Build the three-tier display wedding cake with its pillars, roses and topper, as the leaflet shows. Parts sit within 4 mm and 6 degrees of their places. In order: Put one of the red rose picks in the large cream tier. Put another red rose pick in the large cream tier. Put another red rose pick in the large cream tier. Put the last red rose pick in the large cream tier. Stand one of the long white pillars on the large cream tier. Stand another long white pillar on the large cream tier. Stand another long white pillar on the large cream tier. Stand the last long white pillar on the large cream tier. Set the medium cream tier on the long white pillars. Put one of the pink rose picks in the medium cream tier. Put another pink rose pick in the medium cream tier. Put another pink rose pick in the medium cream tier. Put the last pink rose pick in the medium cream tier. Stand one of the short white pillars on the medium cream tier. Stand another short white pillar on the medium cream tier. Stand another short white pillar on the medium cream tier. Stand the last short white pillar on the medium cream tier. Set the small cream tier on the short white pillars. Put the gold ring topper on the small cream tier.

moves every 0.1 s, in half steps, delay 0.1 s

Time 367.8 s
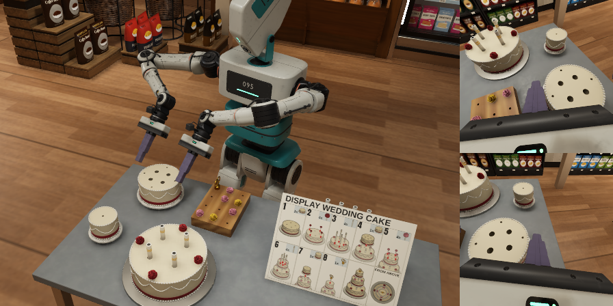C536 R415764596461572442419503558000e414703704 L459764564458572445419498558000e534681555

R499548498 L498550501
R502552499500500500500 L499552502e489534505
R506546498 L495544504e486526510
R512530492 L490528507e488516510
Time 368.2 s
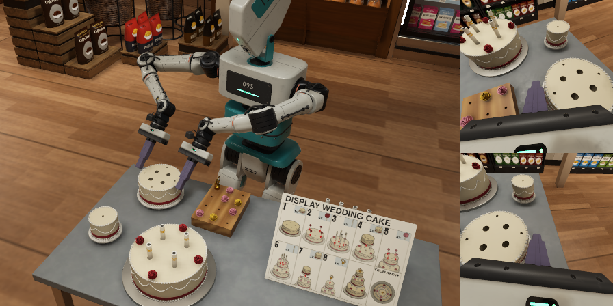C536 R415773595461572443418502558000e414706702 L459774564458572445419498558000e532687556

R518512489 L484512511e487512512
R518502489 L483502513e489504512
R516500491 L485500513
R516500489 L484500511
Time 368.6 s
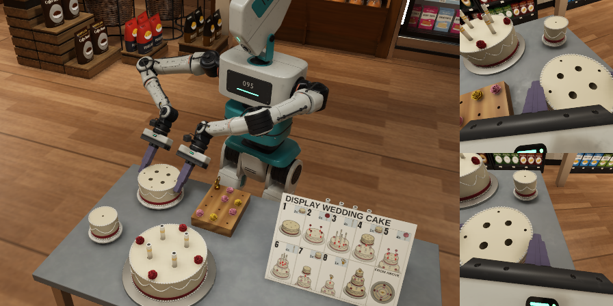C536 R418777594460572443419501558000e414709698 L456777566459572444418498557000e530690559

hold
L487500514503504503500
hold
R518496491 L489496514
R518480491 L489478512
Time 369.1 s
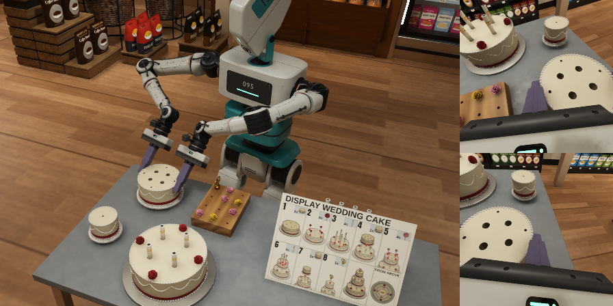C536 R417777594459572444420500560000e414710697 L456777566460572443418499557000e529690559

R519456486 L488456508
R520436467 L488436489
R520432446e490488459 L489432468e528450481
R518438428 L487436450
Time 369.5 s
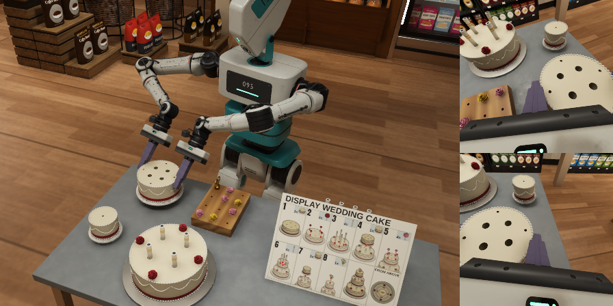C536 R417770592459572445420500560000e413709696 L456770564460572444418499557000e531686557

R519444422 L488444443
R520446419 L489446441
R518446418495496497500 L489446441
R518446418 L486446439
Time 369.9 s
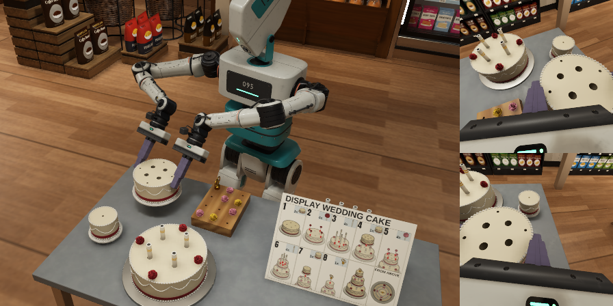C536 R417759578459573445420500560000e411708682 L456759550460572444418499557000e540678551

R518446420 L486446439e535470485
R520446419 L489446441
R520446419 L489446441
R521446417e515480429 L490446438501506504500
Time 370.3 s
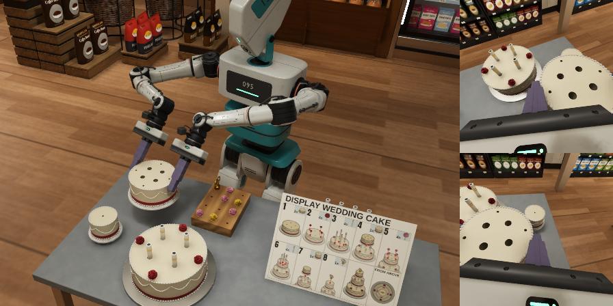C536 R417749562459573445420501560000e412707666 L455749534460572444418499557000e548672547

R523448416e518476428 L492448438
R526450417e523480429 L494450437
R528452417496496499500e527482429 L497454438
R532454416e533480428 L500456437
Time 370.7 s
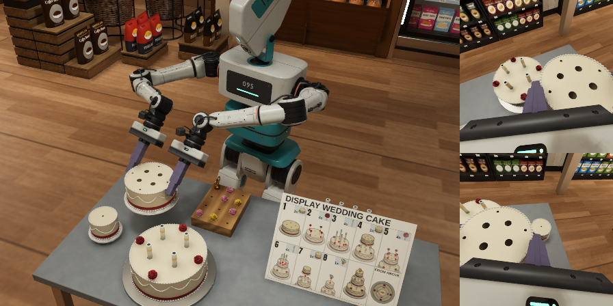C536 R418739546459573445420501560000e415702650 L456739517460572444418499558000e555670544

R535458415e537476429 L504458434
R539462413 L508462435
R544466414 L512466436
R551474416 L516474435
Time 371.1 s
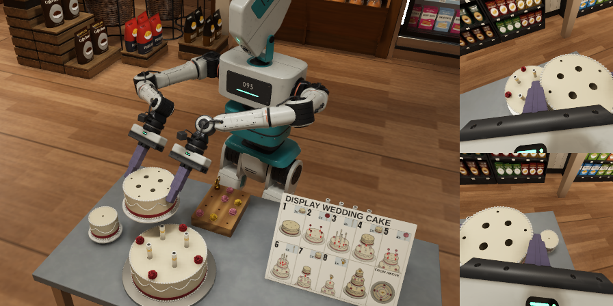C536 R421732529459573446421500561000e423698635 L459732501460573444419499558000e560670542

R555480417495496497500 L523480435502506506500e530502489
R559486418 L528486438
R564488419496496499500 L532488439
R564492421 L532494439
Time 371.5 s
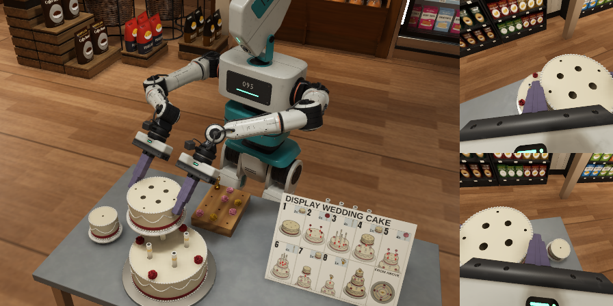C536 R428729512459573446421501561000e436694620 L466729484458573445419498559000e567671539

R562498426 L529498443
R549512446 L515512464
R533522470 L500522487
R520514484 L491514505
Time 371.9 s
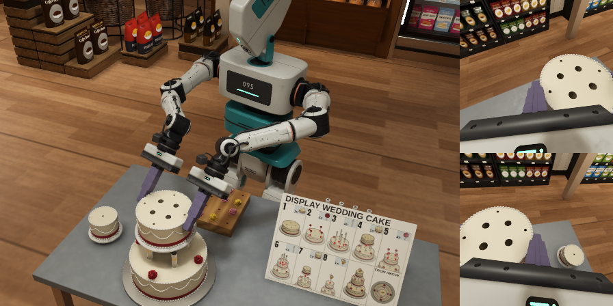C536 R437731498458573446421500561000e453693608 L475731470458573445419498559000e572676536

R518500491 L486500510
R519492492496496499500
hold
R519494492
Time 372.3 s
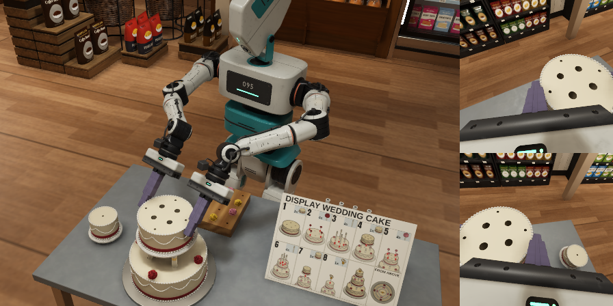C536 R437734497458573446421500562000e455694608 L475734469458572445419498559000e572678536

R519498494 L487496514
R519502494496496499500 L487502514499506504500
R519506494 L487506514
R519508494 L487508512
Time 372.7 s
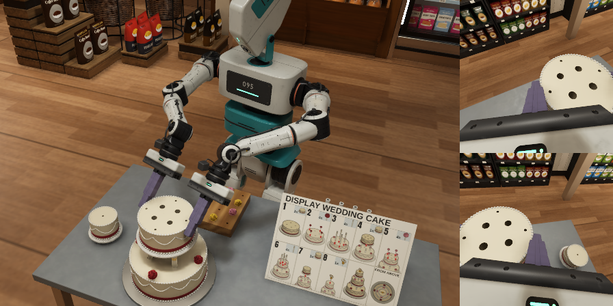C536 R437735497457572445421500562000e454695608 L475735469458572445420499560000e573678536

R519510492 L487510512e494498500
R519510492 L487510512
R517508495 L485508513
R517506493 L485506513
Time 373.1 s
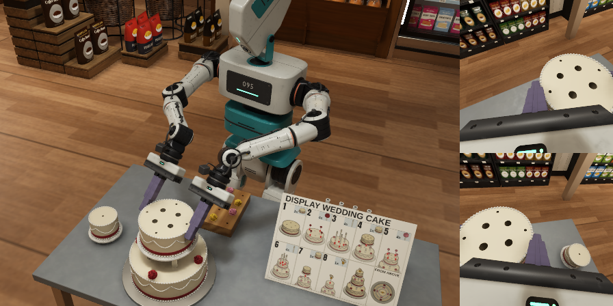C536 R438739497457572445421500562000e454697608 L476739469457572445420499560000e573678536

R517502493 L485500513
hold
R519498492497496497500
hold
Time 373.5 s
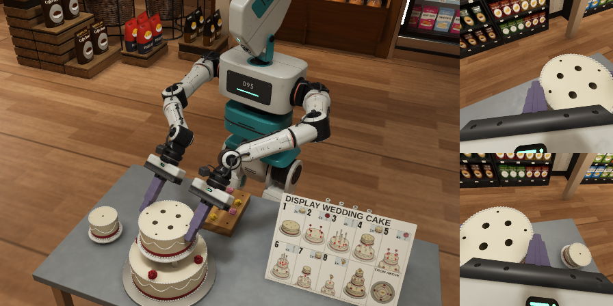C536 R438740498457572445421501562000e454698608 L476740469457572445420498560000e573679536

R517498493 L488496510
R510498499 L495496504
R500498506 L503496497
R490498509498498499500e473496514 L512496492
R483494513e473494514 L519494488
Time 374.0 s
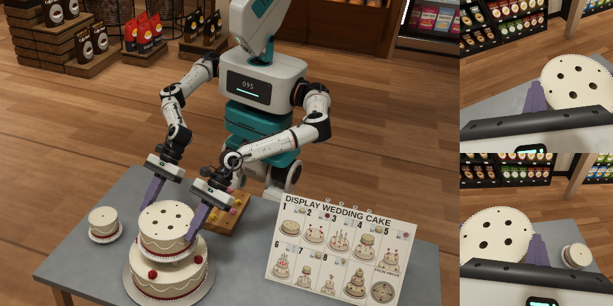C536 R437740499459572444420502561000e452698610 L476740468456571446421497561000e573680535

R488478508 L512476492
R497458503 L503452497
R503434510 L500422500
R506422521 L500406500e496460509
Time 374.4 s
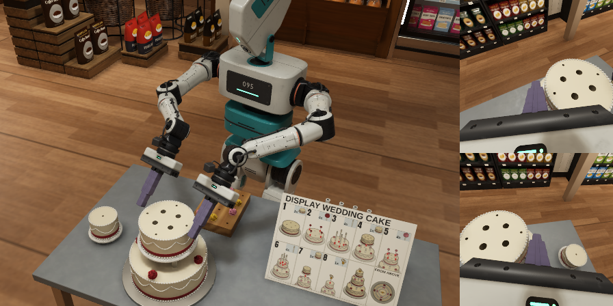C536 R436733500459572444420502561000e448696611 L478732467455571446421497561000e576678535

R511444551 L500416500
R518478576 L499442502
R514498569 L498472501
R510502547e467502524
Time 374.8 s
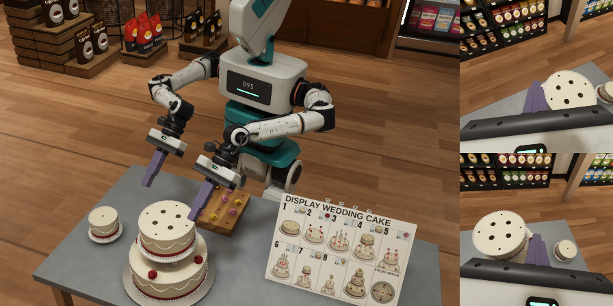C536 R439723512459571443420502560000e440692617 L478716467455571446421497561000e576671537

R507504525e485496513
hold
hold
hold
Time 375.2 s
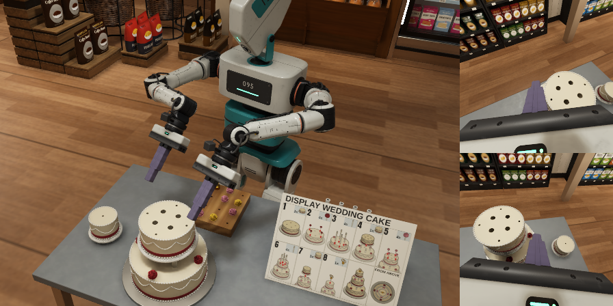C536 R440723517459571443420502561000e435692621 L478716467455571446421497561000e576670537

B500500501
B500500506
B499500515
B499500526
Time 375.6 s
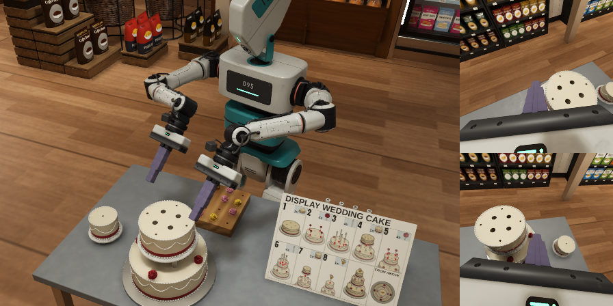C536 R442724516460572443420502560000e436692620 L480716466456571445420497560000e576671537

R502500499 L504498499 B500500536
B500500545
R501500498 L504500499 B500500554
R504500499 B500500561
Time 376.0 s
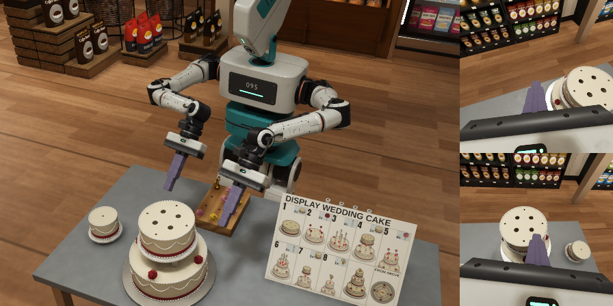C536 R459724504467572439413502550000e440692609 L504716460463571440413497550000e589670541

L504500499500498500500 B500500567
B500500572
B500500576
B500500577
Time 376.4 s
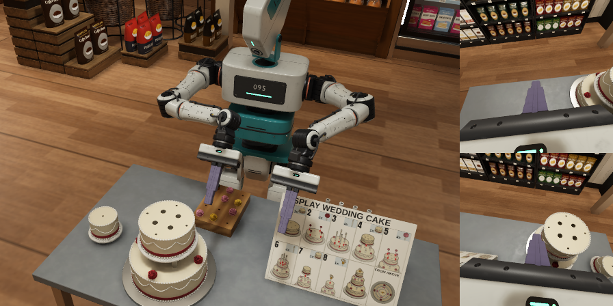C536 R494724490480572433405502530000e452692588 L547716456477571434405497530000e611670553

B500500577
B500500576
B499500574
B499500570
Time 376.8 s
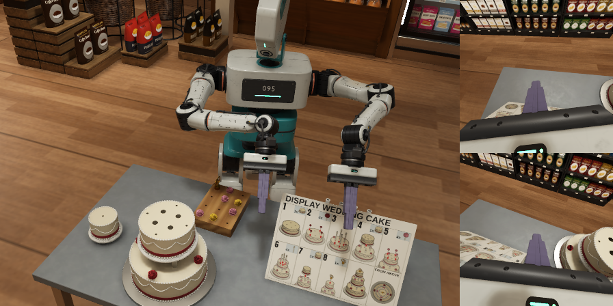C536 R534724483497572430400502507000e471692568 L594716462493571430400497506000e634670572

B500500564
B500500557
L498500499 B500500549
B500500540
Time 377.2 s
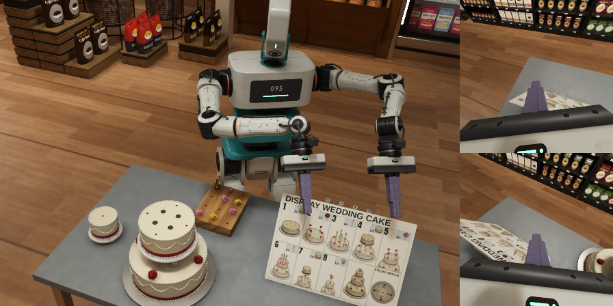C536 R568724484510572431401502488000e490692555 L630716475507571430401497487000e649670592

B500500531
R498500499 L498500499 B500500520
L498500499 B500500510
R496500499 L495500497
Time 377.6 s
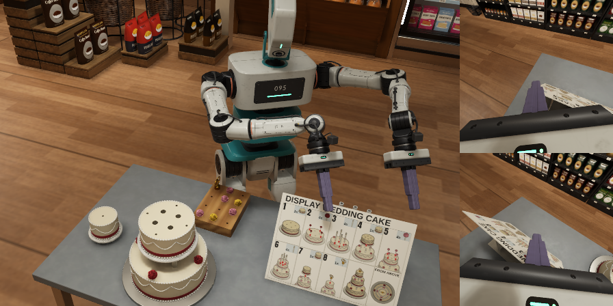C536 R582724487516572432402502479000e500692551 L644716483512571431402497479000e654670602

hold
hold
L502500499500502500500
hold
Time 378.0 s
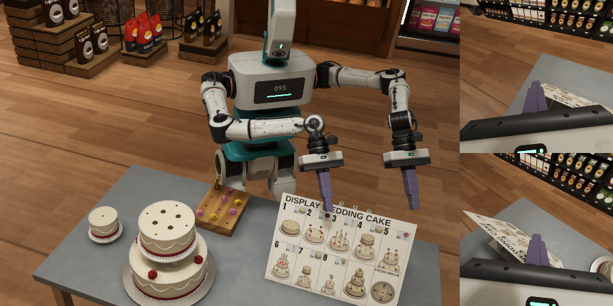C536 R581724487516572432402502479000e500692550 L644716483513571431402497479000e654670602

L501500502500500500500
hold
L500500500
hold
R500500500500500500540 L500500500
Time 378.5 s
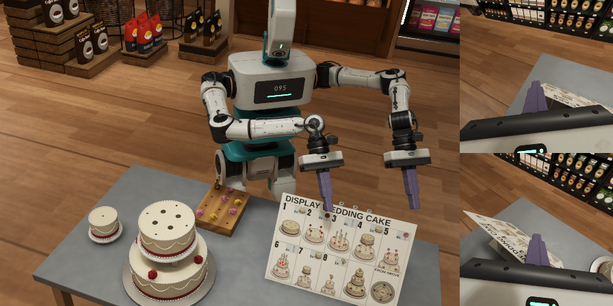C536 R582724487516572432402502479000e500692550 L644716483512571431402497479000e654671603

R484500503502506499540
R463502509504512499540
R436504517506522498530
R413506523510530497500
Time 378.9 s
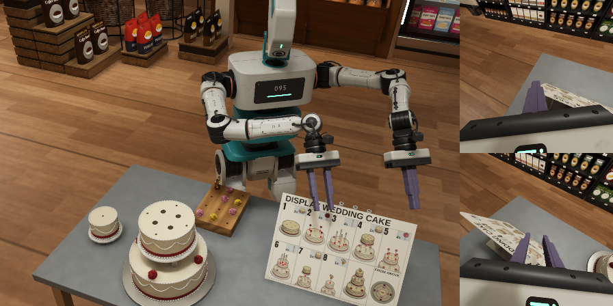C536 R576724488512573432401503486042e498693550 L644716483512571431402497479000e654671603

R400510527512534497500
R395516533512536499500e446506499
R394518537512536499500e446504501
R393522542512534499500e443506504
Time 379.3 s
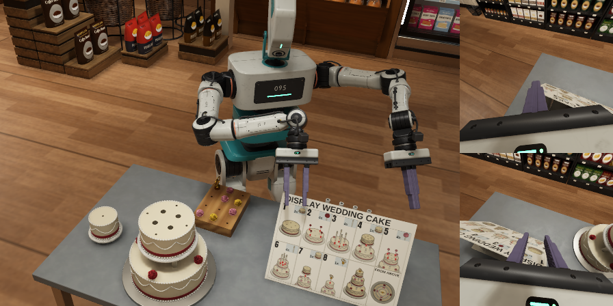C536 R554726495497577437401506511042e486695550 L644716483512571431402497479000e654670603

R396526545512534499500e433488507
R397528547512534499500e428468511 Le500504500
R400530550512532499500e428462517
R403532553512530499500e425462522
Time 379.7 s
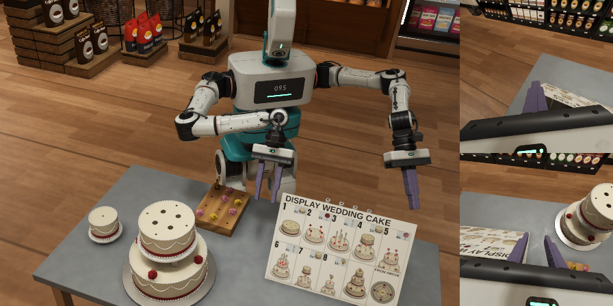C536 R532732506484582445407506536042e471692552 L644716483512571431402497479000e654671603

R406536555512530499500e431460527
R406540557512528499500e432468530
R411544559510526499500e436494531
R414544561510526497500
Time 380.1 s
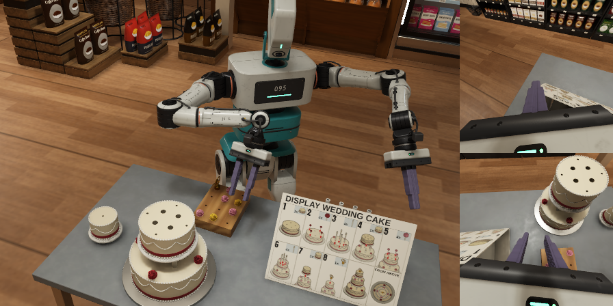C536 R511740518476586455417505555042e455685558 L644716483512571431402497479000e654671603

R416546562510526497500
R418546562508524500500
R419546563508522500500
R420546563508522500500
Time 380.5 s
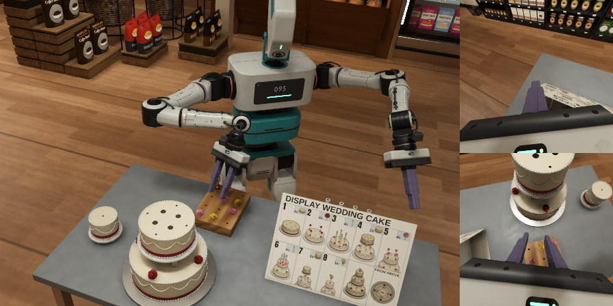C536 R493750532470589465428503570042e441689567 L644716483512571431402497479000e654671603

R436538550508518500500e451506546
R454526534506514500500e466502533
R475514520
hold
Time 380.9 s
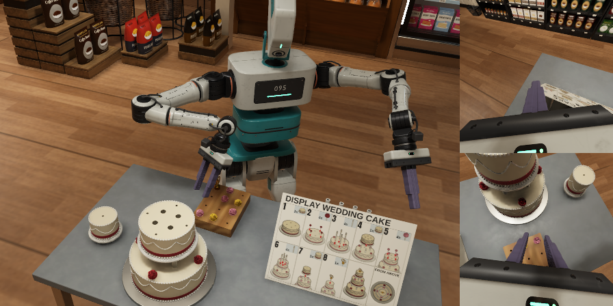C536 R480757543467590473438500578042e430692577 L644716483512571431402497479000e654671603

hold
hold
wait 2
R499500498
hold
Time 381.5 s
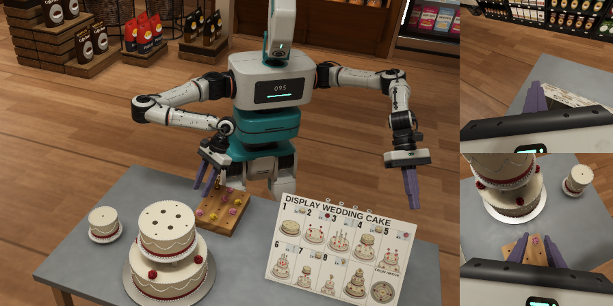C536 R480758543466590474438500578042e430692578 L644716483512571431402497479000e654671603

hold
R498518501
R496538501499502498500
R496560501
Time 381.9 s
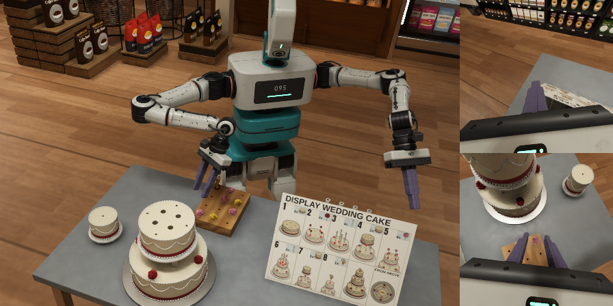C536 R480759543466590474438500578042e430693578 L644716483512571431402497479000e654671603

R496572501
R496564501500500500500
R499544502
R501522502
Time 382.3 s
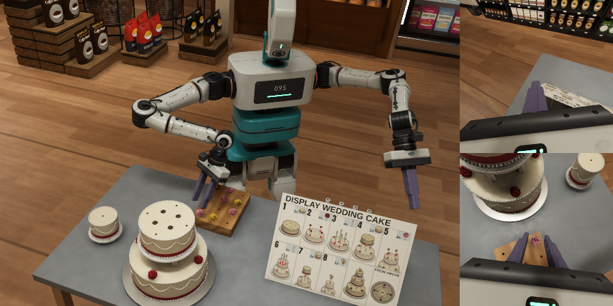C536 R479773543467591474439500579042e430697578 L644716483512571431402497479000e654671603

hold
hold
hold
R500516500
R500532500
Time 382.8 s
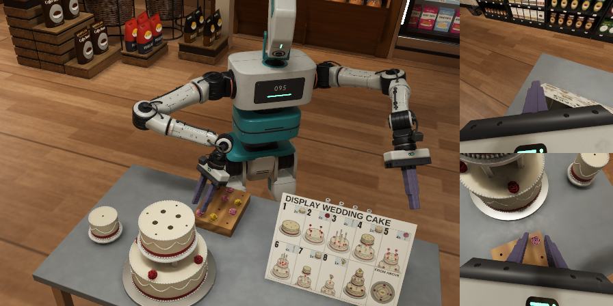C536 R479776543467591474439500579042e430698578 L644716483512571431402497479000e654671603

R500538500502500499500
R500534500
R500520500e505498494
Re501496498
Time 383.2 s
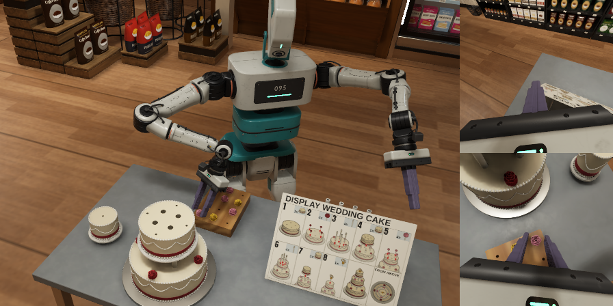C536 R479783543467591475439500579042e431701577 L644716483512571431402497479000e654671603

hold
hold
hold
R500500500500500500480
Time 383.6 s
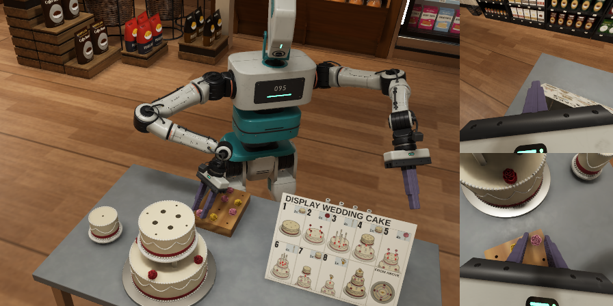C536 R479784543467591475439500579042e431700576 L644716483512571431402497479000e654671603

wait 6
R500500500500500500492
hold
hold
R500480500
